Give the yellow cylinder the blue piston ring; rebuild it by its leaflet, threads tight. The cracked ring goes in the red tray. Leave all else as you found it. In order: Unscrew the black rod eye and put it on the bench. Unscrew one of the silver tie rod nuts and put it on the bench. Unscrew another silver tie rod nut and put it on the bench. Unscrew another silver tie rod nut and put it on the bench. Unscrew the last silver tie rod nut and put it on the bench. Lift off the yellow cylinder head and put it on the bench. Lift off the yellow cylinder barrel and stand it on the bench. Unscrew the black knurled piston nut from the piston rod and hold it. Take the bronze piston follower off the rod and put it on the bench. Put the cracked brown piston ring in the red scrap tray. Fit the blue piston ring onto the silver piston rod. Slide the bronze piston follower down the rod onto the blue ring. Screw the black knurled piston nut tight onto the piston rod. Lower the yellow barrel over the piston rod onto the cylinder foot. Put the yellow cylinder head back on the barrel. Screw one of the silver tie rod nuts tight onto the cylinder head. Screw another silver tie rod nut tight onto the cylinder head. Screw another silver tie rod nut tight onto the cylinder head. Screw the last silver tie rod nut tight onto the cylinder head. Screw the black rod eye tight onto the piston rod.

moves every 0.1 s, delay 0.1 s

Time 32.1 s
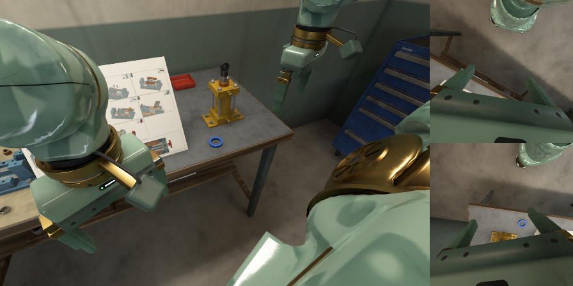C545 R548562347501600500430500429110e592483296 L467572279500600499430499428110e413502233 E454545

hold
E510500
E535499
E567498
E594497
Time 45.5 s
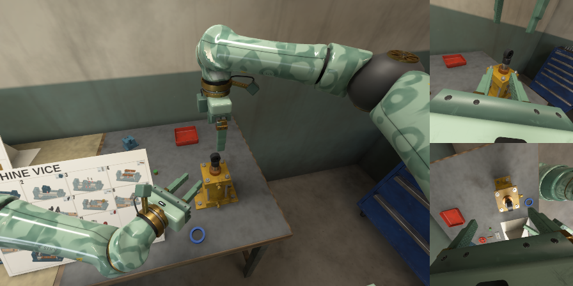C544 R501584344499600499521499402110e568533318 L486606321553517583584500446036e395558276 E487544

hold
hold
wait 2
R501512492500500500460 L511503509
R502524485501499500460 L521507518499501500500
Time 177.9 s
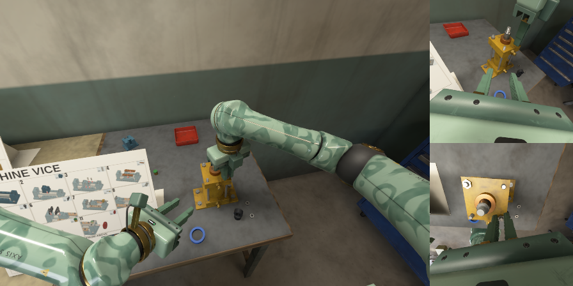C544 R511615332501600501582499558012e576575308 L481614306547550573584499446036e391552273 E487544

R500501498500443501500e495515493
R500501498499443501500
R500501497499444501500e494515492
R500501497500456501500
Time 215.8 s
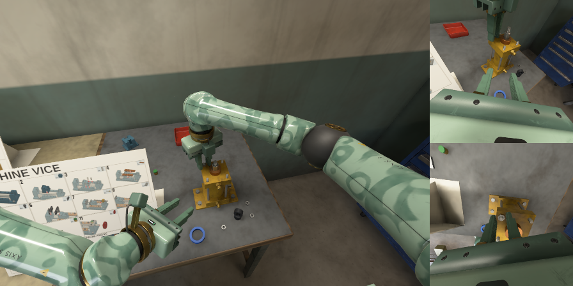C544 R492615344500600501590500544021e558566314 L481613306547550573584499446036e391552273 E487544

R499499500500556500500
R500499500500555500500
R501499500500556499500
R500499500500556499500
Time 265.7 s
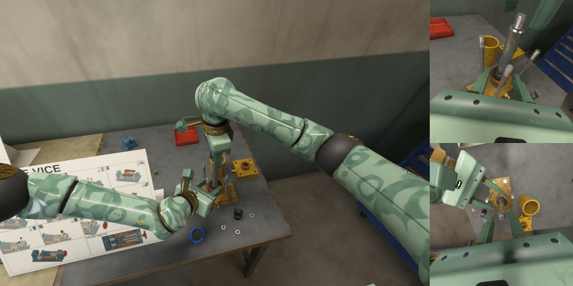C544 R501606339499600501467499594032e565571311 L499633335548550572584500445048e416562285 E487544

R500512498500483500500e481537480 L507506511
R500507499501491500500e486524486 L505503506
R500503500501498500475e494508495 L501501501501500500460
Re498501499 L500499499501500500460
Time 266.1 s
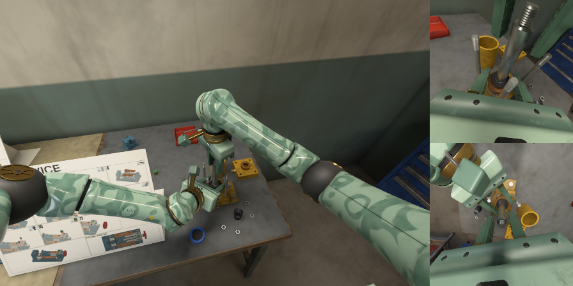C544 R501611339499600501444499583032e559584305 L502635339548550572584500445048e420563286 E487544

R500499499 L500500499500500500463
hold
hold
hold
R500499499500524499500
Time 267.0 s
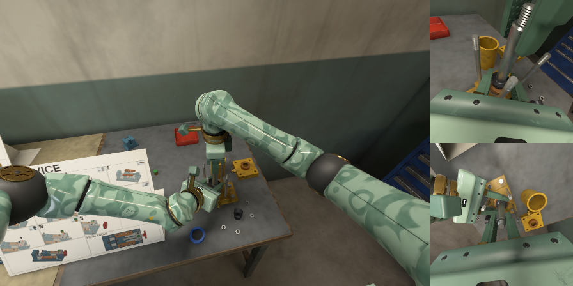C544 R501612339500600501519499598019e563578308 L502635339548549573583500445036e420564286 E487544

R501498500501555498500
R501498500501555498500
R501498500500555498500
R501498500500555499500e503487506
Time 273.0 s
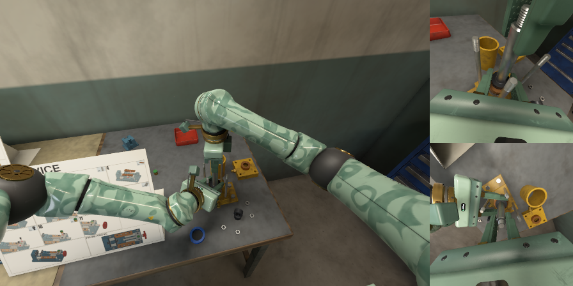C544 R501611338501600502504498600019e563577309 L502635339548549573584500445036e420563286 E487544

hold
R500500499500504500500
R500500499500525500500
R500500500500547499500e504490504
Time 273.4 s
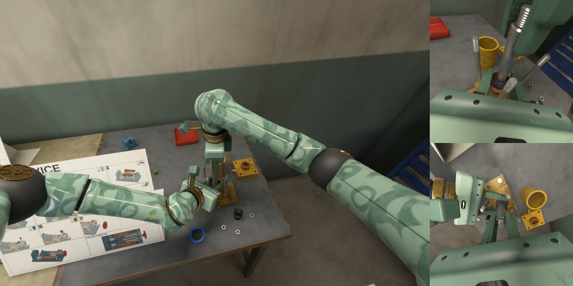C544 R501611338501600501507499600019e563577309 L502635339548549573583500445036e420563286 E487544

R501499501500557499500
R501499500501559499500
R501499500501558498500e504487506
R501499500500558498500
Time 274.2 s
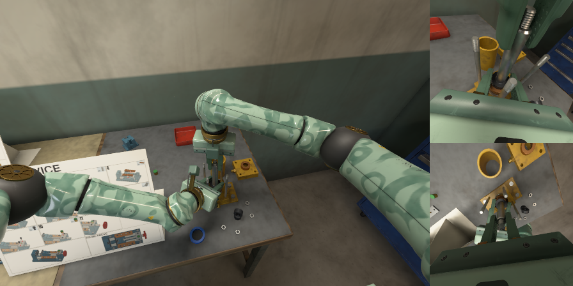C544 R501611338501600499597499475019e567566313 L502635339548549573583500445036e420563286 E487544

R501499500500559498500
R501499500500558498500
R501499500500558498500
R501499500500557499500e502491502
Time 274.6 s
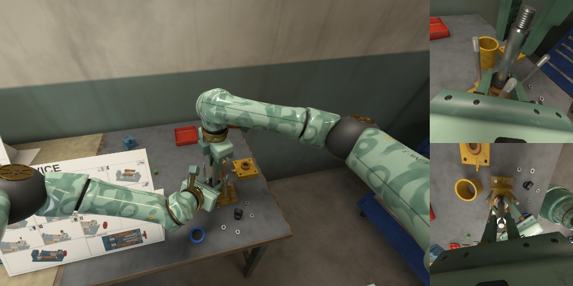C544 R501611338500600499540499408019e569561315 L502635339548549573583500445036e420563286 E487544

R501499500500557499500 L500499499
R500499500500558499500
R500498501500559499500
R500498501500558499500
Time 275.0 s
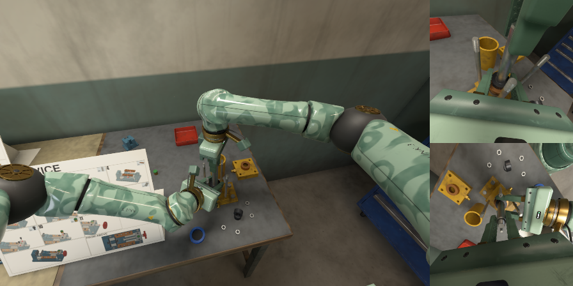C544 R501612338499600499454499411019e570556316 L502635339548549573583500445036e420563286 E487544

R500498501500558499500
R500498500501557499500
R500498500501557500500
R500498501501558500500
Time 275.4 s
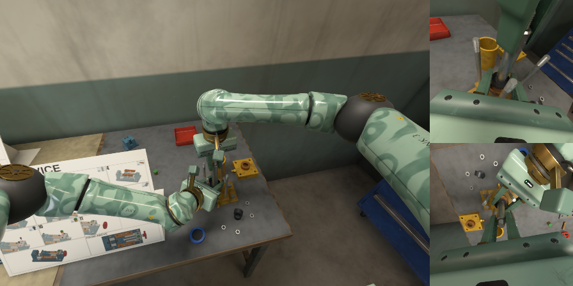C544 R501612338499600500402499481019e570550317 L502635339548549573584500445036e420563286 E487544

R500498501501558500500e499490501
R500498501501554500500
R500498501501533500500
hold
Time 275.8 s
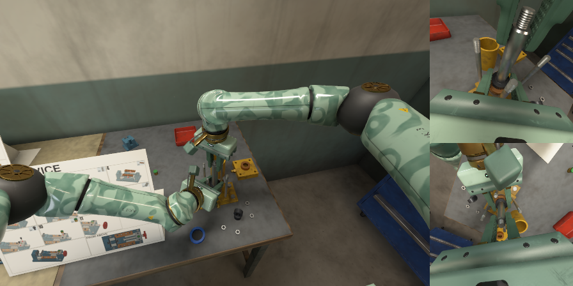C544 R501612338499600500419500558019e569546317 L502635339548549573584500445036e420563286 E487544

R500498500502502500500
hold
hold
R500498501501499500513
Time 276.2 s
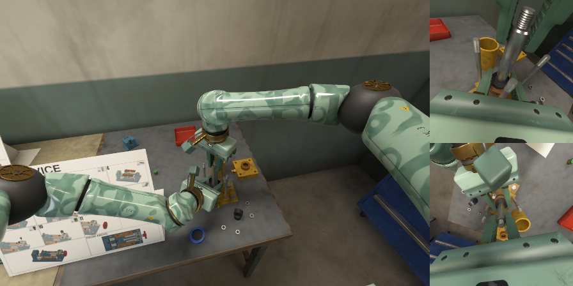C544 R501612338499600500422499562019e569545318 L502635339548549573584500445036e420563286 E487544

L500499498
hold
hold
R499499499500496500500
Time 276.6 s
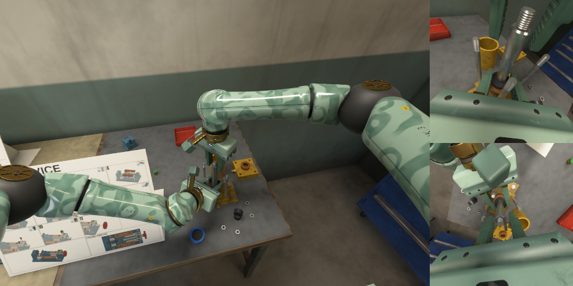C544 R501612339499600501421499561032e569545318 L502635339548549573583500445036e420563286 E487544

R499499499500475500500
R500500499500453500500
R501500499500443500500
R501500499500442500500
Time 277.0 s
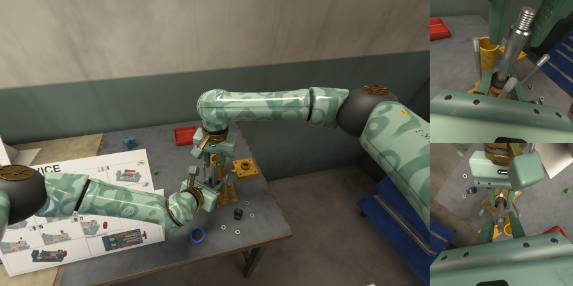C544 R501611339499600501400499506032e570548317 L502635339548549573583500445036e420563286 E487544

R500500498499443500500
R500500499499442500500
R500500499500442501500
R500500498500441501500
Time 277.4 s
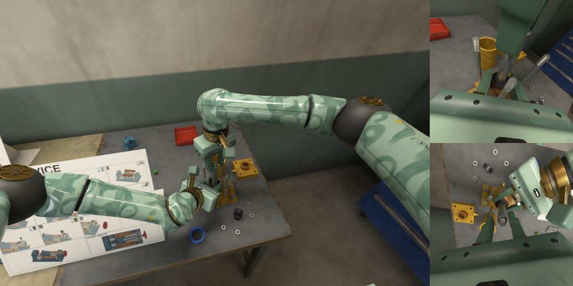C544 R501612339499600499425499434032e570552317 L502635339548549573583500445036e420563286 E487544

R500499499500442500500e497513498
R500499499500442500500
R500500499500443500500
R500500499500442501500
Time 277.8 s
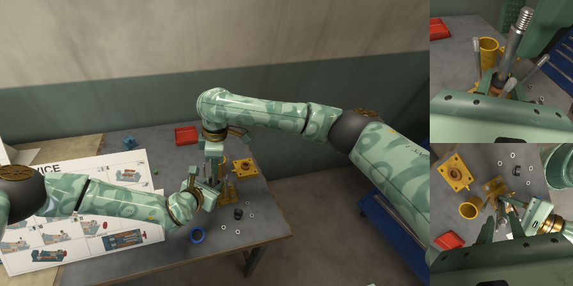C544 R501611338500600498504498400032e569558316 L502635339548549573583500445036e420563286 E487544

R500500499500442501500
R501500499500442500500e496514496
R500500499500442500500
R500500499500442501500
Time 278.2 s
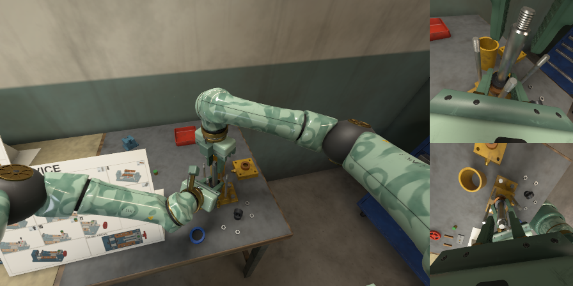C544 R501612338501600499581498442032e568563314 L502635339548549573583500445036e420563286 E487544

R500500499500443501500
R500500499500442500500
R500499499500442500500e496514495
R500500499500442501500
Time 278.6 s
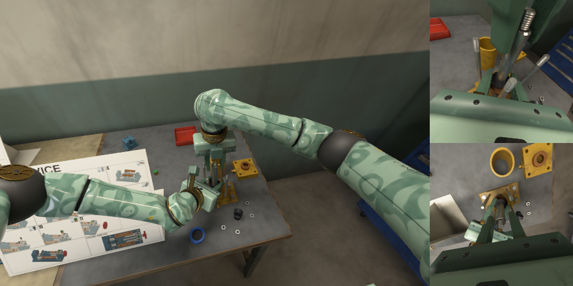C544 R501612339502600500596498527032e566568313 L502635339548549573583500445036e420563286 E487544

R500500499500442501500
R500499500500442501500
R500500500500442501500e494515493
R500500499500447500475
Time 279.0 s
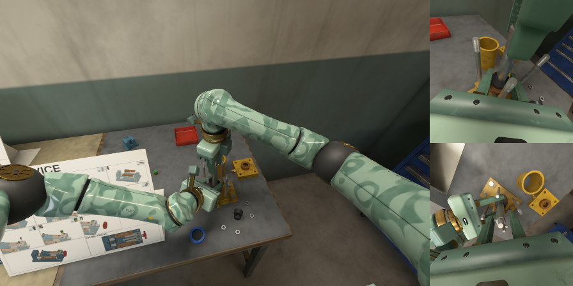C544 R501611339501600501539499592032e565574310 L502635339548549573583500445036e420563286 E487544

R500500499500468500500
R500500499500489500500
hold
R500500500500504500500 L500499499
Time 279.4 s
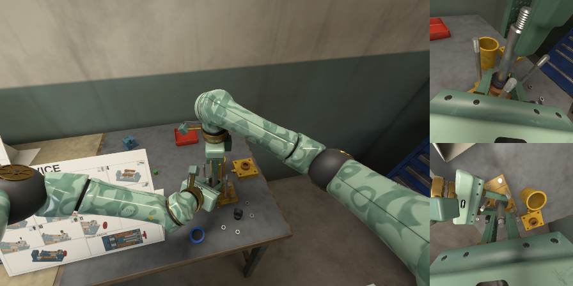C544 R501611339501600502500498600019e563578308 L502635339548549573584500445036e420563286 E487544

R500500500500525500500
R501500500500547499500e504491505
R501500500500557499500
R501500500501559499500
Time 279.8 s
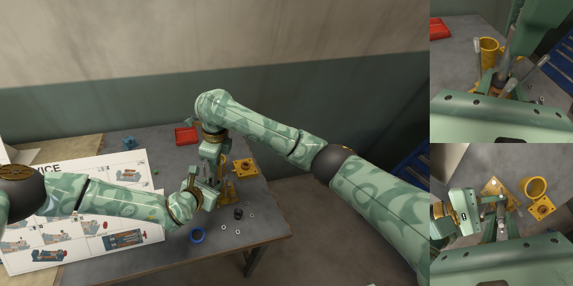C544 R501611339501600501546499589019e564575310 L502635339548549573583500445036e420563286 E487544

R501499500501558498500
R501499500500558498500e503487505
R501499500501558499500
R501499500501558498500
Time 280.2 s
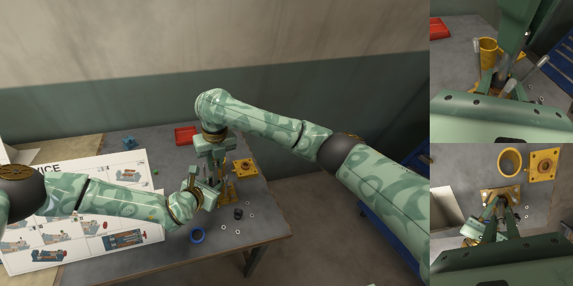C544 R501611338501600499598499519019e566569312 L502635339548549573583500445036e420563286 E487544

R501499501500558498500 L500499499
R501499501500559498500
R501499500501559498500e502489503
R501499500501558498500
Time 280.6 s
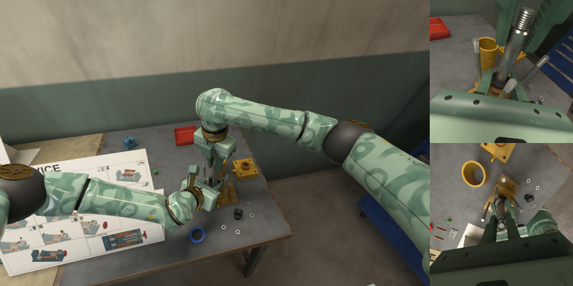C544 R501611338500600498576499435019e568563314 L502635339548549573583500445036e420563286 E487544

R501499500500557498500
R501499501500558498500
R501499501500558499500 L500499499
R501499500500558499500
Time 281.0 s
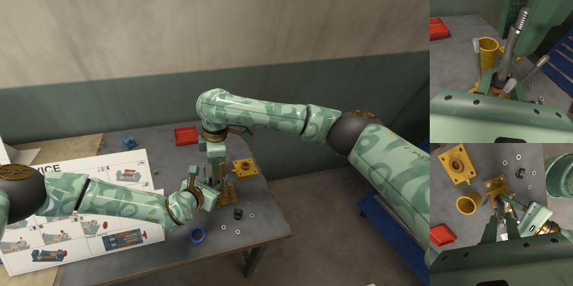C544 R501612338499600498497498400019e569559315 L502635339548549573583500445036e420563286 E487544

R501499500500558498500
R501499500500558499500e500490502
R500498500501557499500
R500498500501558499500 L500499499
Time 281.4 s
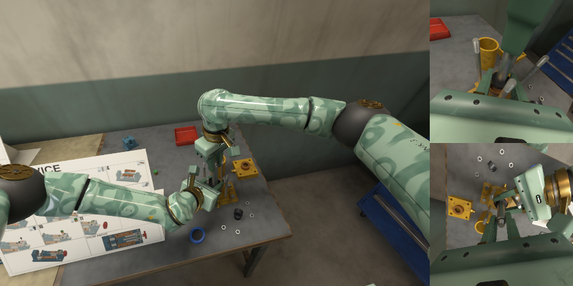C544 R501612338498600499420498440019e570554316 L502635339548549573583500445036e420563286 E487544

R500498501501558499500
R500498501501558499500
R500498500501557500500
R501498500501554500500
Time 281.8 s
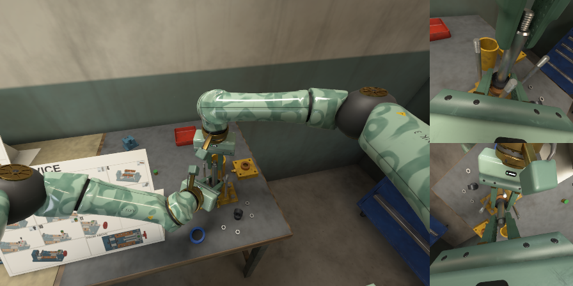C544 R501612338499600500403499525019e569548317 L502635339548549573584500445036e420563286 E487544

R500498500501533500500 L501499498
R500498501501512500500
hold
hold
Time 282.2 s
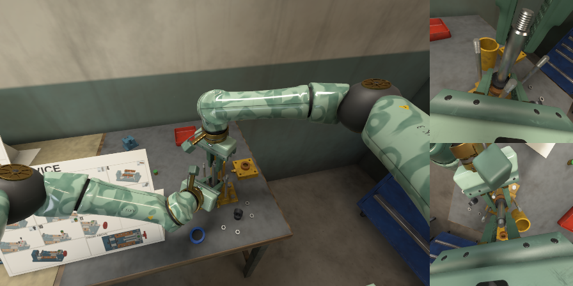C544 R501612338500600500421500562019e569544318 L502635339548549573584500445036e420563286 E487544

R500498500502499500513
hold
hold
hold
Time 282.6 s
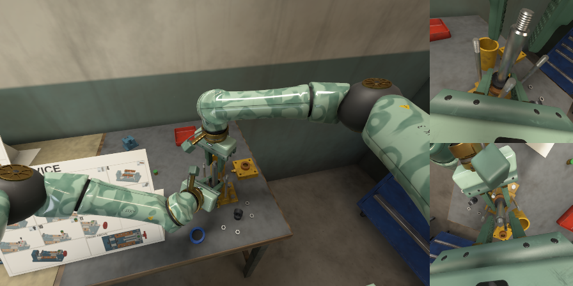C544 R501612339500600501421499561032e569544318 L502635339548549573584500445036e420563286 E487544

R500500499500496500500
R500500499500475500500
R500500499500453500500
R500499499500444501500
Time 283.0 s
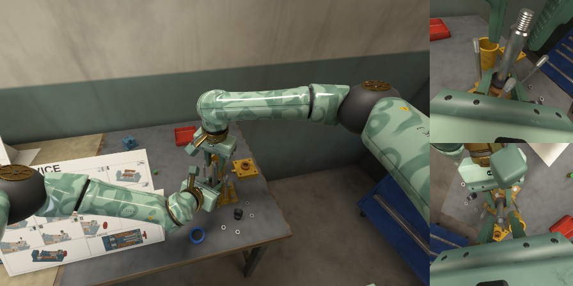C544 R501612339499600501408499538032e569545317 L502635339548549573584500445036e420563286 E487544

R500500499499443501500e502517498
R500500499500442500500
R500500499500442500500
R500499499500442500500
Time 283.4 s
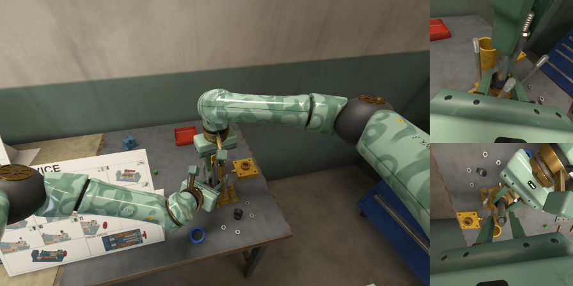C544 R501611339499600499418499443032e570552316 L502635339548549573584500445036e419563286 E487544

R500500498500442500500
R500500498500442500500
R500499499500441500500
R500500499500442500500
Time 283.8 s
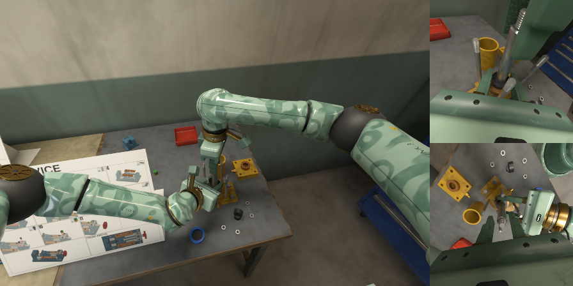C544 R501611338500600499483499402032e569556316 L502635339548549573584500445036e419563286 E487544

R501500499499443501500e497515497
R501500499499443501500
R500500499500441501500
R500499499501442500500
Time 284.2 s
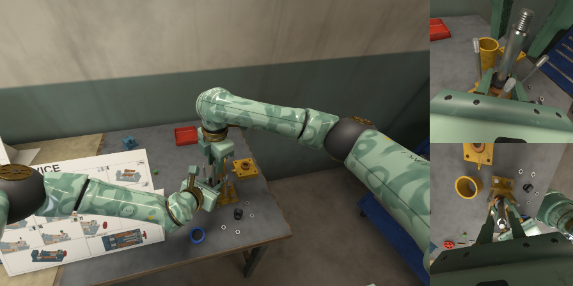C544 R501611338501600498574498433032e568563314 L502634339548549573584500445036e419563286 E487544

R500500499500443500500
R500500499500442501500
R501499500500442501500e497515494
R501500499500442501500
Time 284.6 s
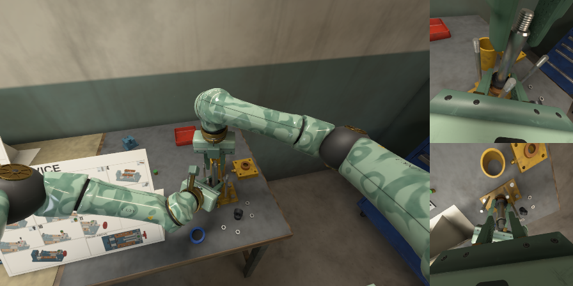C544 R501611338501600500600499505032e567566313 L502634339548549573584500445036e420563286 E487544

R500500499500443501500
R500500499500443500500
R500500499500442500500e494515494
R500500499500442501500
